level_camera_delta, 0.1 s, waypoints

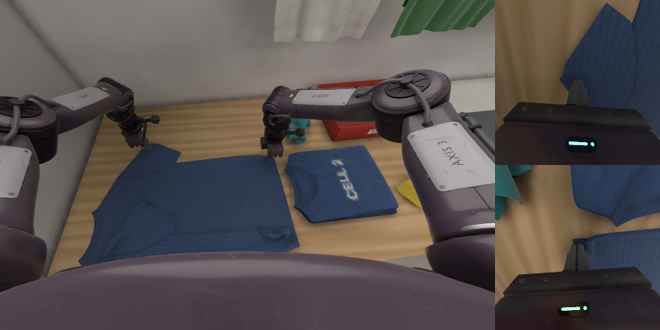R 93 648 441, 0 100 3, 14 3 -99, 2. L -409 646 486, -1 100 5, 13 5 -99, 0. Base. Head 0 58. Camera 675, 0 85 52, 100 0 0

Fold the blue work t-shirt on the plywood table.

R502492495501500500498 L502489493501500500502 B500500500 E502499
